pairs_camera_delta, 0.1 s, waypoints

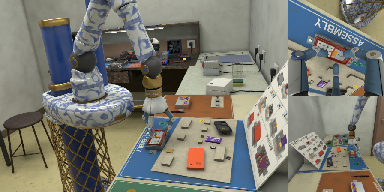R 49 138 938, 10 94 32, 36 -33 87, 41, tips 0 -30 132, 24 14 131, -24 14 132. Base. Camera 474, -10 -94 -32

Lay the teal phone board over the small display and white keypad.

position x=+22 y=-28 z=+79 rotation rx=+0.8 ry=+5.8 rz=+1.5 grip=+5 thumb thumb_x=+0 thumb_y=-1 thumb_z=+0 index index_x=+2 index_y=+1 index_z=+1 middle middle_x=-3 middle_y=+2 middle_z=+1 | base forward=+1 left=+0 turn_left=+0.0
